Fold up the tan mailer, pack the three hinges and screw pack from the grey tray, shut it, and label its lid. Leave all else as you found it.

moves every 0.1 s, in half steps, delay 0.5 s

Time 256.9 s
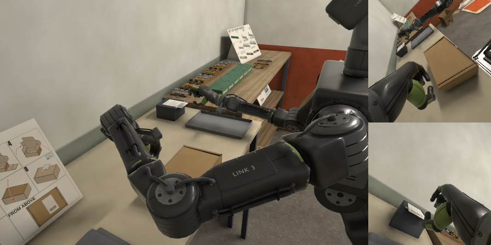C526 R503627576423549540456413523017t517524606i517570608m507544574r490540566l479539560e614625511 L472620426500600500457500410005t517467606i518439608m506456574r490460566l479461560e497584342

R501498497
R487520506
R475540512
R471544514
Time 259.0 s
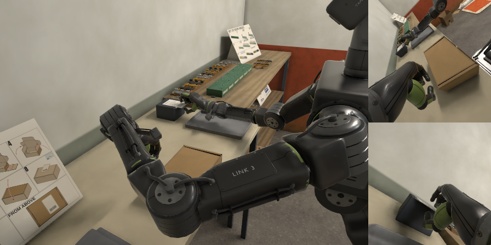C526 R491639582423550539455413523017t517524606i517570608m507544574r490540566l479539560e592619510 L472620427500600500457500410005t517467606i518439608m506456574r490460566l479461560e496584343

Rt500503500i501495500
Rt500504500i501495500
Rt500504500i500495500
Rt500504500i500495500
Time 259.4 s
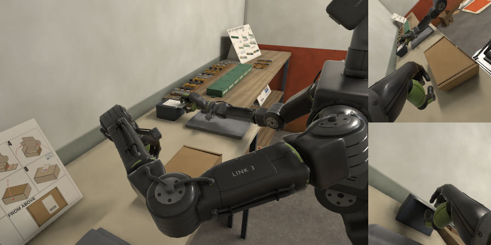C526 R491639582423550539455413523009t518529607i518563608m507544574r490540566l479539560e592619510 L472620427500600500457500410005t517467606i518439608m506456574r490460566l479461560e496584343

Rt500503500i500495500
Rt500503500
Rt500504499i500500499
Rt500501498i500497498
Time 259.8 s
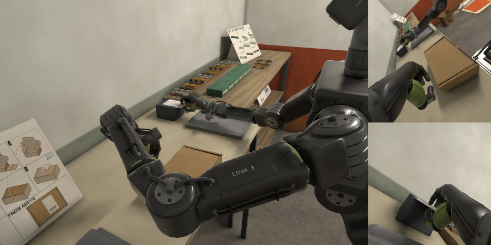C526 R491639582423550539455413523003t518532607i519557608m507544574r490540566l479539560e592619510 L472620427500600500457500410005t517467606i518439608m506456574r490460566l479461560e496584343

Rt500504497i501494497m500500498r500501498l500500498
R502498499t501506496i502491495m500500497r500500497l501500497
Rm500500497r500500497
Rt501508496m500500497r500500497l501501497
